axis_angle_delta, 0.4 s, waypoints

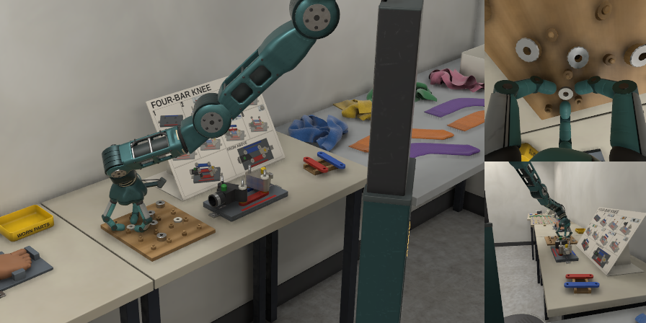R 542 54 10, 0 -1 -100, -9 100 0, 32, tips 0 -25 136, 21 12 136, -21 12 136. Base. Camera -185 1736 1052, 22 -88 -42, -97 -24 -1

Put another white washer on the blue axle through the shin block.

position: 0.0 0.0 -0.1; rotation: 0.68 0.66 0.32 0.1; gripper: 2.1; thumb: 0.0 0.6 0.0; index: -0.6 -0.3 0.0; middle: 0.5 -0.3 0.0
base: 0.0 0.0 0.0
